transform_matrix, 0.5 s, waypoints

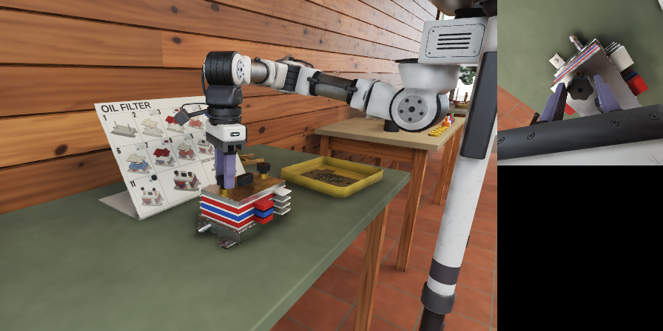R 523 364 126, 0 0 -100, 89 -46 0, 43. Base. Camera 96 832 346, 59 -76 -29, -79 -62 2
matrix: 0.459 0.888 0.001 0.523 0.888 -0.459 0.002 0.364 0.002 0.000 -1.000 0.126; gripper: 0.043
base: 0.000 0.000 0.000

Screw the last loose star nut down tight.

matrix: -0.641 0.768 0.006 0.523 0.768 0.641 0.001 0.364 -0.004 0.005 -1.000 0.127
